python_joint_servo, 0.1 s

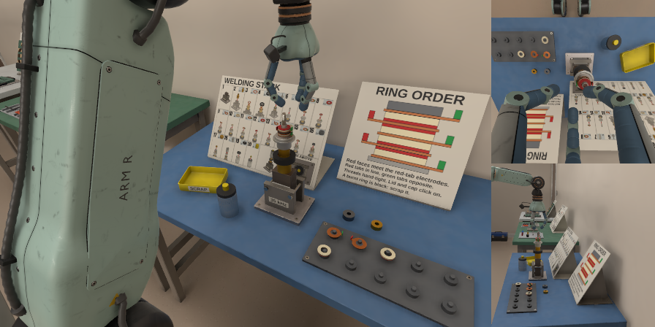R joints -3 10 78 -1 82 -57, 475 23 328, -1 -1 -100, 50 87 -1, 40, tips 0 -32 146, 22 13 146, -23 13 146. Torso joints 161. Base. Camera -42 -220 559, 66 50 -57, 55 -83 -8
arm.servo_j([-0.058, 0.168, 1.358, -0.022, 1.429, -0.988])
arm.gripper.move(0.040)
arm.move_thumb(0.000, -0.032, 0.146)
arm.move_index(0.022, 0.013, 0.146)
arm.move_middle(-0.023, 0.013, 0.146)
torso.move(0.161)
base.move(0.000, 0.000, 0.000)

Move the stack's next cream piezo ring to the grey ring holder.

arm.servo_j([-0.106, 0.191, 1.367, -0.024, 1.396, -0.941])
arm.gripper.move(0.034)
arm.move_thumb(0.000, -0.026, 0.145)
arm.move_index(0.019, 0.011, 0.145)
arm.move_middle(-0.020, 0.012, 0.145)
